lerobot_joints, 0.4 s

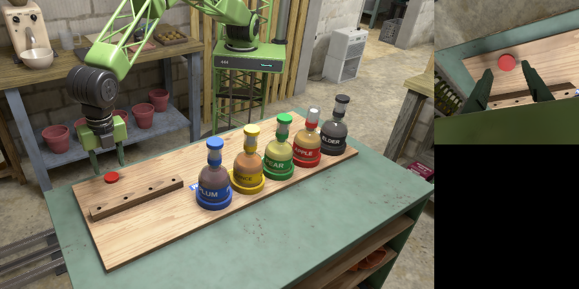R joints 14 61 58 0 61 -56, 1076 -264 56, 0 0 -100, -66 75 0, 57. Torso joints 649. Base. Camera 1735 123 638, -81 -11 -58, -15 99 2
{"j1.pos": 14.5, "j2.pos": 60.6, "j3.pos": 58.1, "j4.pos": -0.3, "j5.pos": 61.2, "j6.pos": -55.9, "grip.pos": 55, "t1.pos": 648.8, "forward.pos": 0.0, "left.pos": 0.0, "turn_left.pos": 0.0}

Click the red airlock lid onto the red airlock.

{"j1.pos": 14.5, "j2.pos": 61.8, "j3.pos": 59.1, "j4.pos": -0.3, "j5.pos": 59.0, "j6.pos": -55.9, "grip.pos": 55, "t1.pos": 648.8, "forward.pos": 0.1, "left.pos": -0.1, "turn_left.pos": 0.0}
